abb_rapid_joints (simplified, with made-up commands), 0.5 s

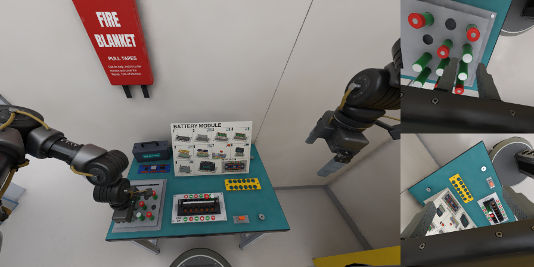R joints 144 54 -126 135 -76 28 -89, 374 -353 375, 0 0 -100, -96 28 0, 110. L joints 89 34 -127 136 -63 -27 97, 321 253 89, 0 0 -100, -100 -1 0, 32. Torso joints 855. Base. Head -2 45. Camera 132 -2 715, 71 -2 -70, -3 -100 0
T_ROB_R: MoveAbsJ [143.9,53.6,-126.3,135.2,-75.6,27.6,-88.8], v10, fine, tool0;
T_ROB_R: g_MoveTo 110.0;
T_ROB_L: MoveAbsJ [88.9,34.1,-127.0,136.3,-62.6,-26.8,96.7], v10, fine, tool0;
T_ROB_L: g_MoveTo 31.6;
Set_torso [855.1];
Set_base [0.0,0.0,0.0];
Set_head [-1.7,44.8];

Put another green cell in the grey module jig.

T_ROB_R: MoveAbsJ [143.9,53.5,-126.3,135.1,-75.6,27.7,-88.8], v10, fine, tool0;
T_ROB_L: MoveAbsJ [86.8,34.4,-126.1,134.9,-63.0,-27.8,95.5], v20, fine, tool0;
Set_base [0.1,0.0,0.0];
